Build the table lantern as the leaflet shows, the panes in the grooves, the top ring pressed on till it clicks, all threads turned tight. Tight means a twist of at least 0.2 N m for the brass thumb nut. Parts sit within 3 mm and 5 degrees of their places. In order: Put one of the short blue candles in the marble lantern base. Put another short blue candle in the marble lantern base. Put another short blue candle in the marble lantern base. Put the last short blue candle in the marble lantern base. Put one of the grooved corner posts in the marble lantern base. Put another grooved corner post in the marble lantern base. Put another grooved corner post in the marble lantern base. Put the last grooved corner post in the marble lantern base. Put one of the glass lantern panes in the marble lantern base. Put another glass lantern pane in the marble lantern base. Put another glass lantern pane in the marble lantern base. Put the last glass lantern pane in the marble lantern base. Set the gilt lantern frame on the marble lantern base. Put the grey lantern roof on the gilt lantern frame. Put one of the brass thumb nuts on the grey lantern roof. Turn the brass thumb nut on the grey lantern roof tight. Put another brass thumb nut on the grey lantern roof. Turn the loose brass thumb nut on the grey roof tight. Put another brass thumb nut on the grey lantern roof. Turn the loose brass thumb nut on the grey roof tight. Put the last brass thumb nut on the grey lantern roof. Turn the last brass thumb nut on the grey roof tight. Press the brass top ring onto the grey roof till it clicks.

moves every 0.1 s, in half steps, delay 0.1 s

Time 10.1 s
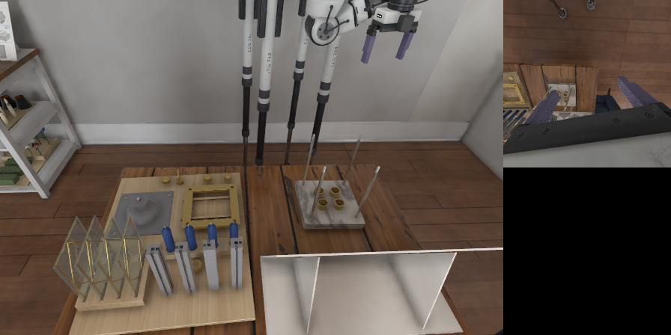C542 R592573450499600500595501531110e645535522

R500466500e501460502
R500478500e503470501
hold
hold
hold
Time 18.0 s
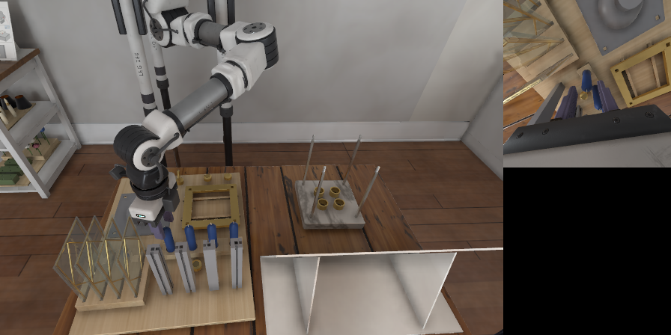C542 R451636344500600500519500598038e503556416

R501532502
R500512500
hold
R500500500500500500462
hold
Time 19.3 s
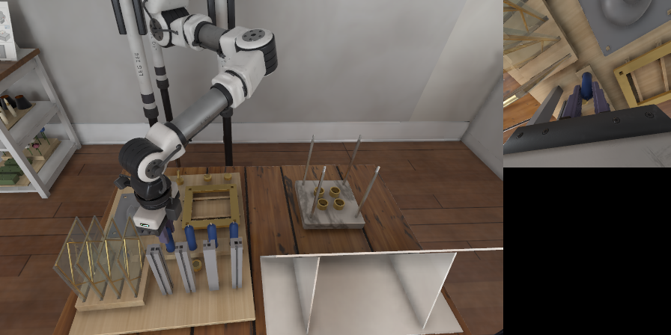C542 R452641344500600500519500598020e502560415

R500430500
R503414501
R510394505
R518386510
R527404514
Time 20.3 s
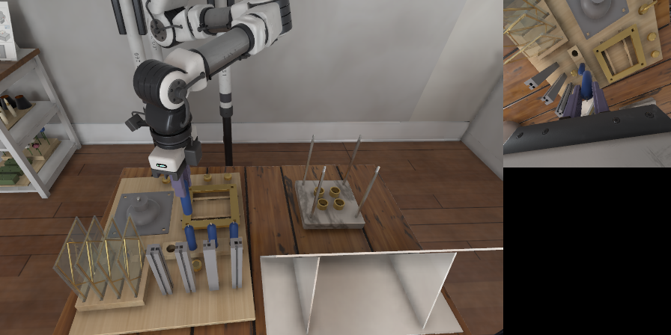C542 R467608351500600499519501598020e510542428

R622518561
R622518561
R622518561
R622520561
R622520561
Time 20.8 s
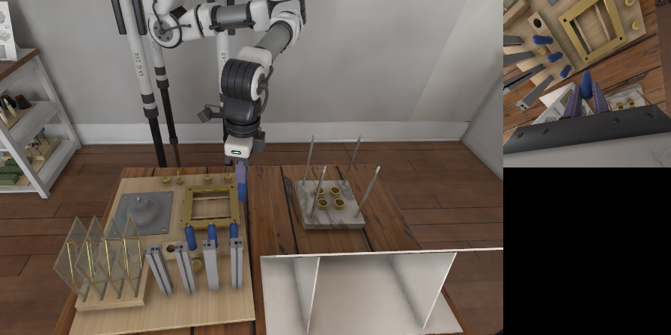C542 R498613366500600499519501598020e522545451

R622520561
R623520563501498502500
R623520563
R622520561
R618520559
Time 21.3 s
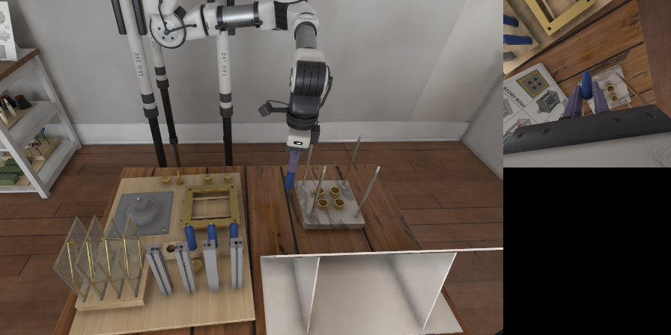C542 R529618381499600500518501598020e527549470

R608524553
R588530544
R554542528
R524548513
R507536503
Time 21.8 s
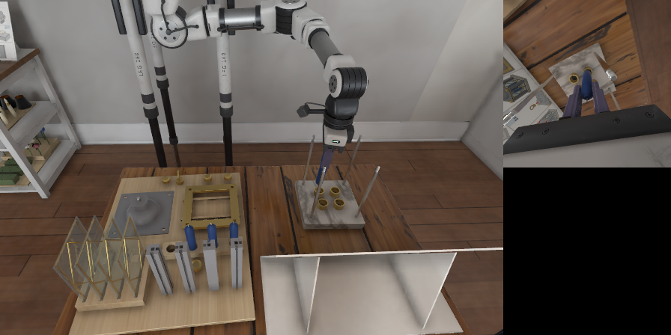C542 R551626392499600499518501598020e528554479

R502516499
hold
hold
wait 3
R502510499
R504520500
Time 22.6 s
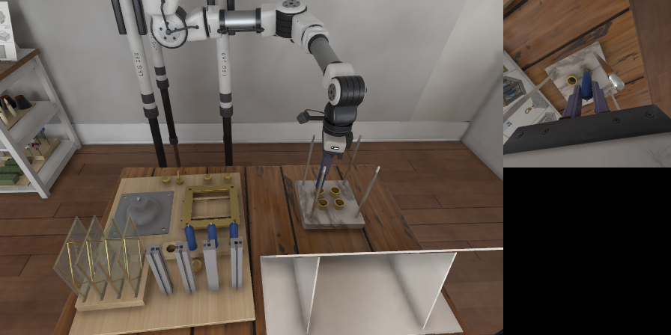C542 R552629392500600499518501598020e528556478

R503526498499500498500
R502524499
R500526500
R500534500
R500536500
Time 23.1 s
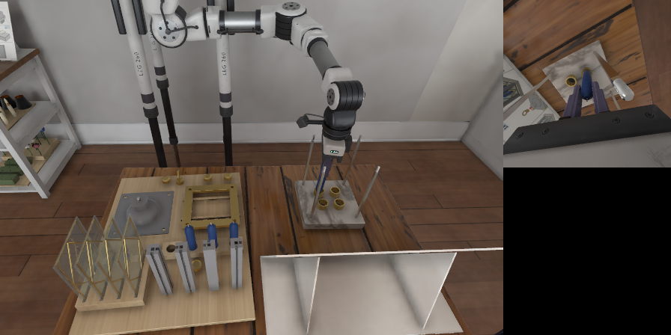C542 R552632392500600499518501598020e528558478

hold
hold
R496532500
hold
R496524500
R496508500
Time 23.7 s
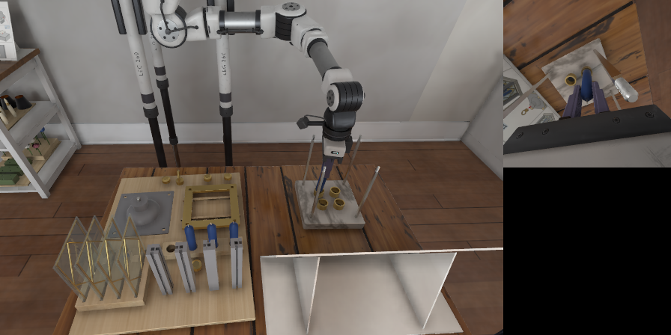C542 R553633392502600499518501598020e528558478

R496494500
R496480500
R497474502
R500482500
R500494500
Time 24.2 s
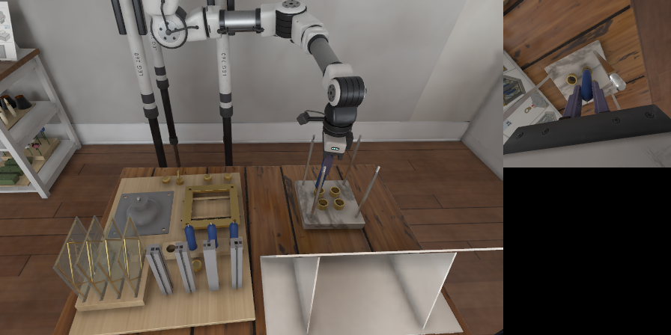C542 R552629392501600499518501598020e528556478

hold
hold
hold
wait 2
R502508499500500496500
R502516499498500492500
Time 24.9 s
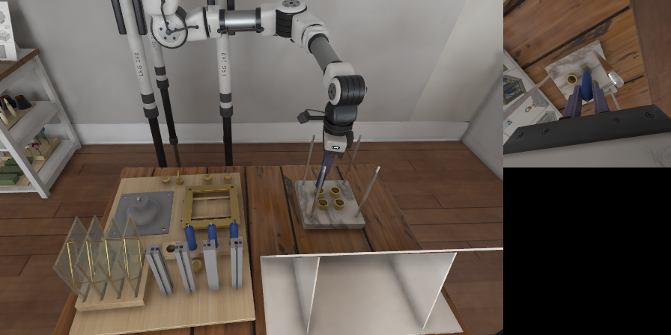C542 R552629392501600499518501598020e528556479

R502520499498500492500
R500520500
R500520500
R500522500
R500522500
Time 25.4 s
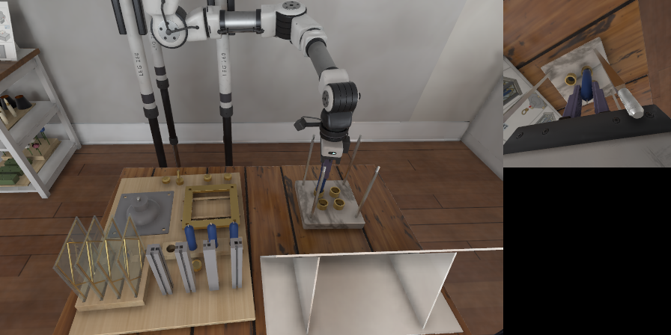C542 R552634392505600498518501598020e528557479

R500520500
R500512500
hold
hold
R500502500500500500513
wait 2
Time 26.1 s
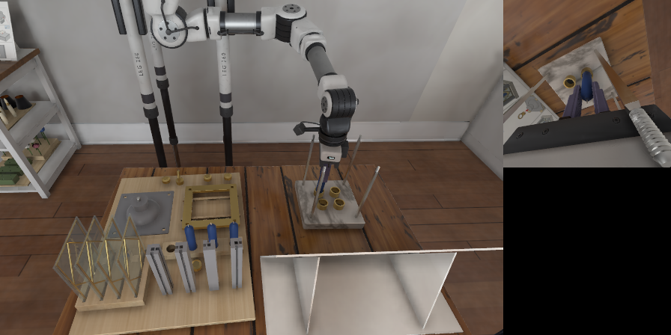C542 R552637392505600498518501598020e528559479

hold
hold
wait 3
R500476500
R500448500500500500505
R497414499
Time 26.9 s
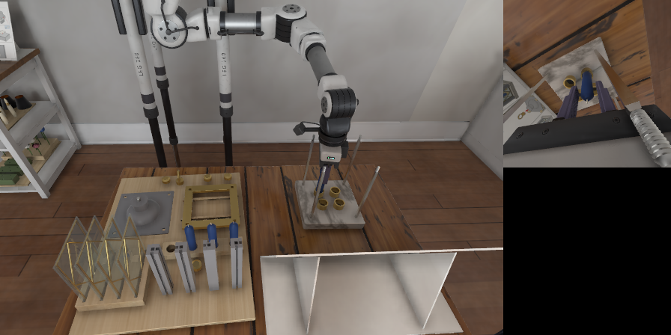C542 R552636392505600498518501598033e528559479

R491396496
R482394490500498500500
R474410485
R464442480500498500500
R455472476501496502500
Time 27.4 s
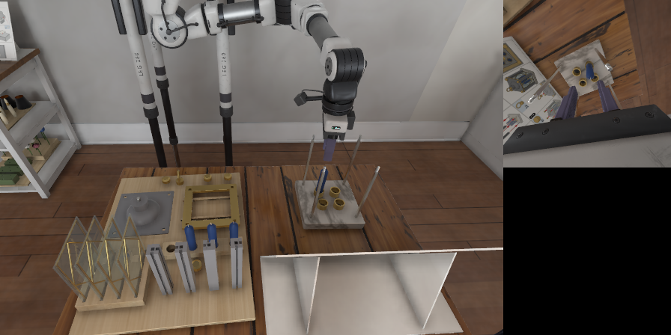C542 R549612390505600498517502599038e527546479

R435500463501494502500
R414514452501492502500
R397522443499492503500
R392524439499492503500
R390526439499492503500
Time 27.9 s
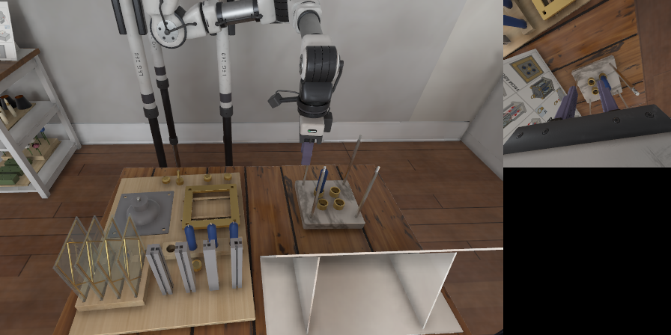C542 R531611380504600498512501599038e526544471

R390526439501490502500
R390526439501490502500
R390526439499490503500
R390526439499492503500
R390524439499492503500
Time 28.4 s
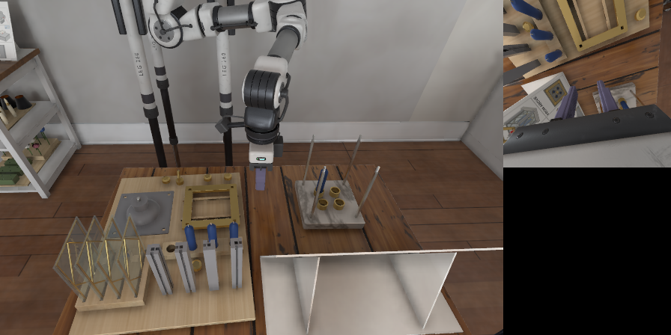C542 R503618365502600499503501600038e523546453

R390524439499490503500
R391524440499490503500
R396524444499492503500
R406524450501494502500
R433526464500494500500
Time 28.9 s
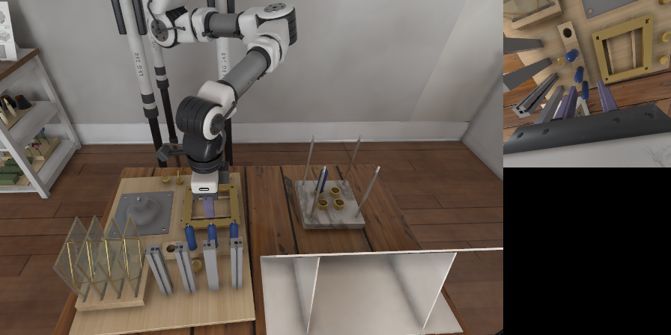C542 R475624350500600500495500600038e513550431

R459528478
R482520490498498501500
R493510497
hold
hold
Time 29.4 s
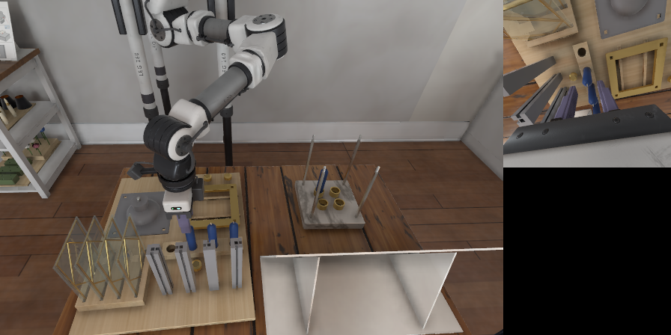C542 R465629345500600500492500600038e508553423

hold
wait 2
R500522500
R500546500
R499558498
R499550498
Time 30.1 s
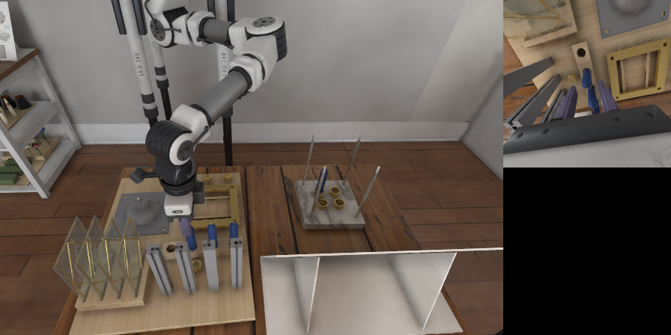C542 R465634345499600500492500600038e508556422

R500530500
hold
hold
R500500500500500500462
hold
hold
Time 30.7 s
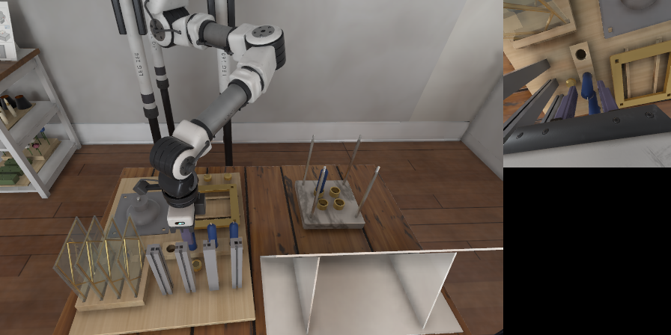C542 R465641345499600500492500600038e508559421

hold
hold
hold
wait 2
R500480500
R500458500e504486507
